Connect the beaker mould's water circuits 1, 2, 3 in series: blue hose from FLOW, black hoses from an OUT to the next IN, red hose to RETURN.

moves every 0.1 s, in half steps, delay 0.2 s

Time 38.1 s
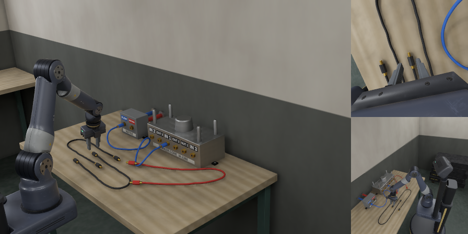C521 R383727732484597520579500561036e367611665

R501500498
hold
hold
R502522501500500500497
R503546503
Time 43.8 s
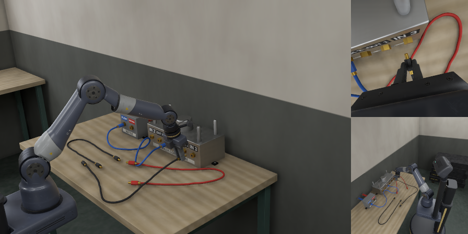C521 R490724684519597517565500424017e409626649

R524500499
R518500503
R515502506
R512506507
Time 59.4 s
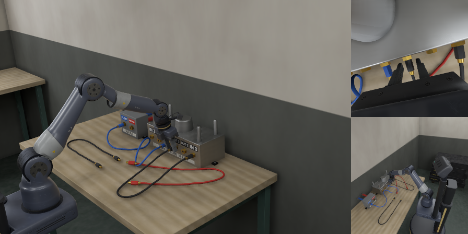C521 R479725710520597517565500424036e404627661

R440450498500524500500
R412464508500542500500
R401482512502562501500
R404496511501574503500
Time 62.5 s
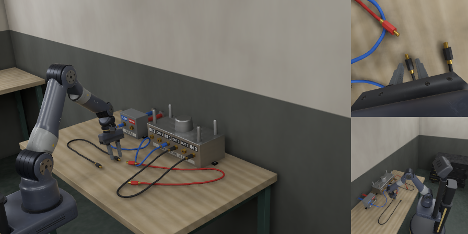C521 R413737718516597480422500437033e375619677

R499498497500500500467
hold
hold
hold
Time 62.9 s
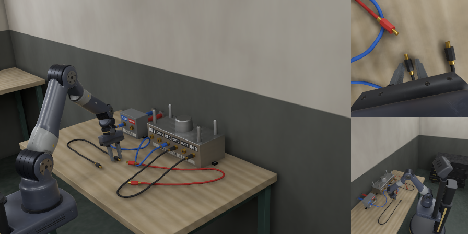C521 R412738718516597480422500437022e375620677

hold
hold
R504476502
R506450502500494500500
R509434504500472500500
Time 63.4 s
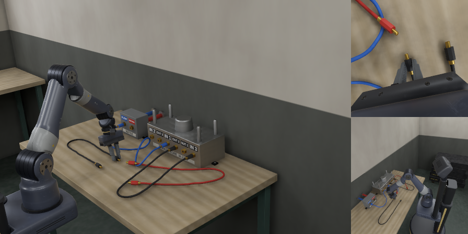C521 R413737718516596479422500437017e375619677

R514430508500450500500
R520438515500436500500
R527450518500428500500
R534462523500428500500
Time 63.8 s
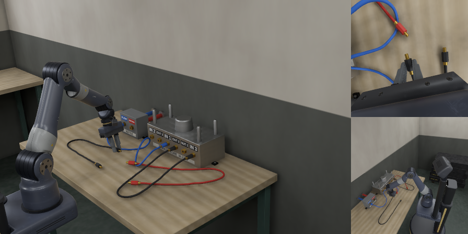C521 R415725720520597483436500423017e372615671

R538474529501428498500
R541486532501428498500
R543494531500426500500
R545502532500426500500
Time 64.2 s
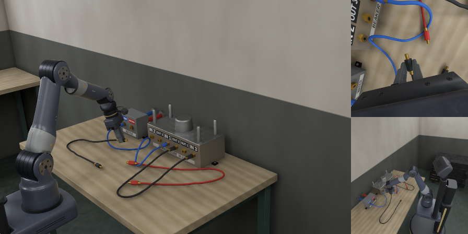C521 R422717725526597496485500401017e371612666

R544510534500428500500
R545518537500430500500
R545524537500438500500
R541526532501462498500
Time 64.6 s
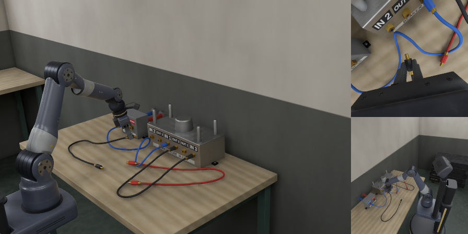C521 R432718734523597512545500411017e379616669

R533526525501484498500
R516516513
hold
hold
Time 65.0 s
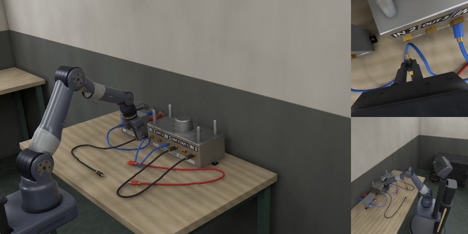C521 R441724741519597517565500424017e385622674

hold
hold
hold
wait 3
R514500497500498500500
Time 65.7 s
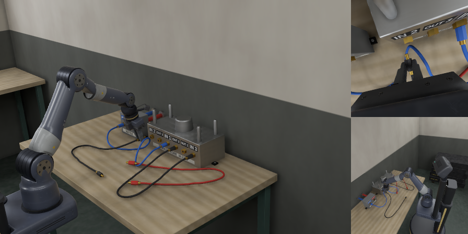C521 R441724741520597517565500424017e385622674

R531500498
R530500500
R521500502
R516504504
R515506506
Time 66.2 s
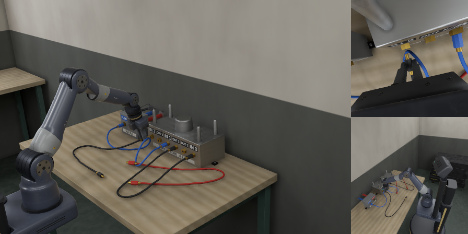C521 R446724741519597517566500425017e388624675

R512504507
R510498507
R508498506
hold
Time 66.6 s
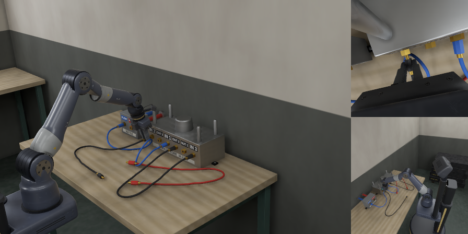C521 R448726743519597517566500425017e390626676

hold
R515496511504500495500
R523496518505500493500
R526494522507500494500
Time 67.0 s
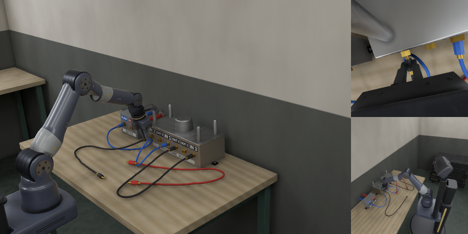C521 R448725743519597516566500425017e390627677

R529492523508500492500
R531492524
hold
R523492518
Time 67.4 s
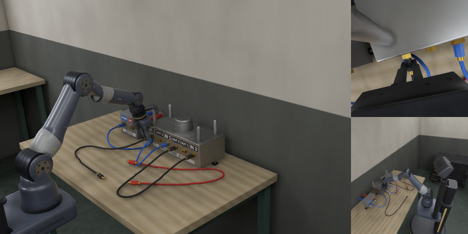C521 R450725744519597516565500424017e391629678

hold
R521494518
R508496506506500496500
R497498497503500497500
R494498493503500499500
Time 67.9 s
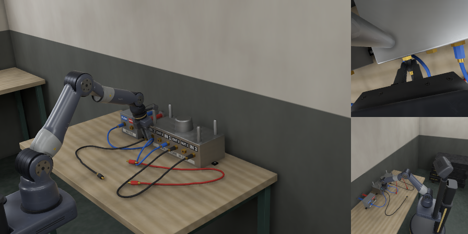C521 R450725744519597516565500424017e391629678

hold
hold
R499496497 B500500500
hold
hold
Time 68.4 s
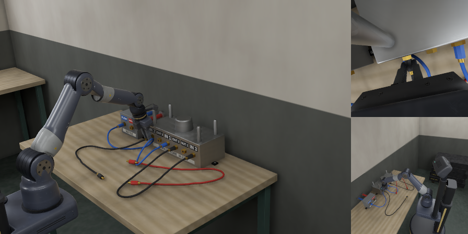C521 R450726744520597517565500424017e391627677

hold
R499498497
hold
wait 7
R499498497500500500519
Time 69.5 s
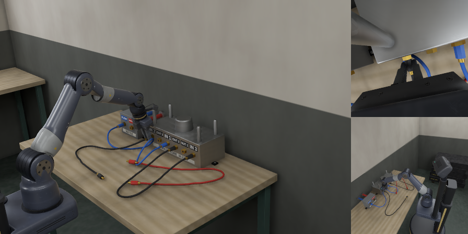C521 R450726744520597517565500424017e391627677

hold
hold
hold
hold
hold
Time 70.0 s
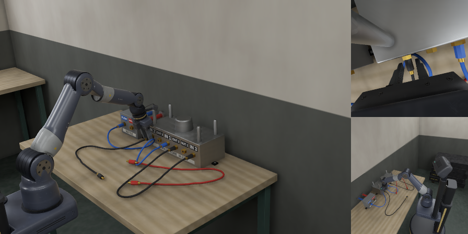C521 R450725744519597517565500424036e391627677

R497488497
R492466492
R480450476500504500500
R464450452500512500500
R449466431500528500500
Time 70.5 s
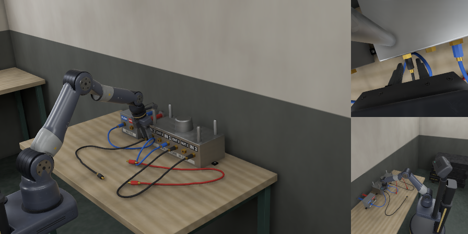C521 R449721743519597517565500424036e388623674

R439488418500550500500
R435504412500566500500
R436508414499572502500
R438508415499572502500
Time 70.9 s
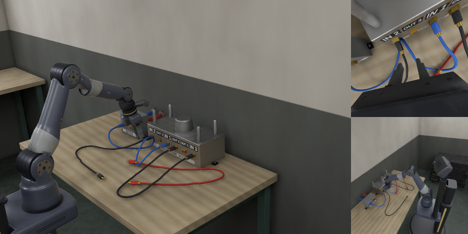C521 R437716728524596511541500409036e377613664

R437508413499574502500
R437508413500574500500
R437508413500574500500
R438508415501572503500
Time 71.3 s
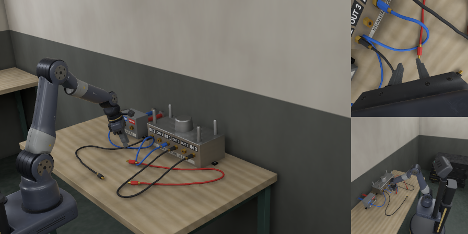C521 R424717709526597497487500401036e369607656

R436508414501574503500
R438512415499566502500
R438522415499554502500
R446528427500538500500
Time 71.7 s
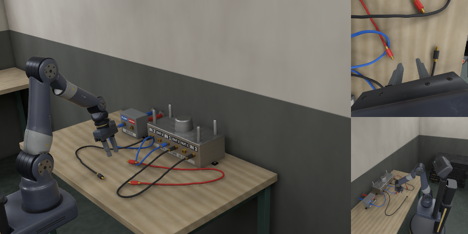C521 R410719690520597485437501422036e363604647

R462530447500520500500
R478524469
R492512488
hold
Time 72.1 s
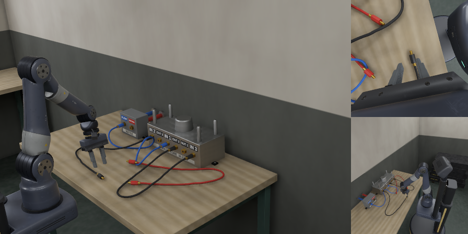C521 R400725676516597480421501439036e360603644

R500500500
hold
R503510499500500500497
R504534500
